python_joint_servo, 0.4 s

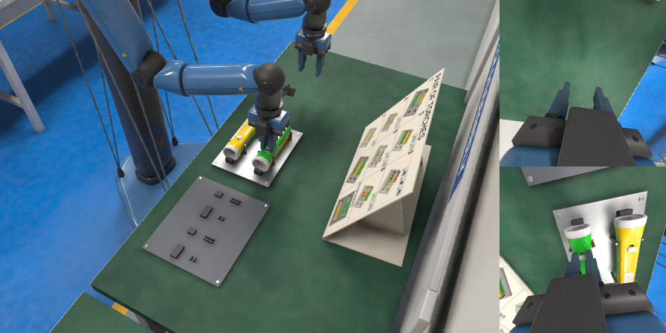R joints -17 14 89 0 -103 101, 502 -90 65, 0 0 -100, -100 -10 0, 14. L joints 1 5 108 0 -113 -86, 455 224 101, 0 0 -100, -100 -9 0, 45. Torso joints 717. Base. Camera 943 -801 940, -38 54 -75, 83 56 -2
right.servo_j([-0.288, 0.242, 1.559, 0.001, -1.801, 1.763])
right.gripper.move(0.014)
left.servo_j([0.020, 0.086, 1.878, -0.002, -1.966, -1.499])
left.gripper.move(0.045)
torso.move(0.717)
base.move(0.000, 0.000, 0.000)

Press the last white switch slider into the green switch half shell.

right.servo_j([-0.289, 0.242, 1.558, 0.000, -1.800, 1.763])
right.gripper.move(0.060)
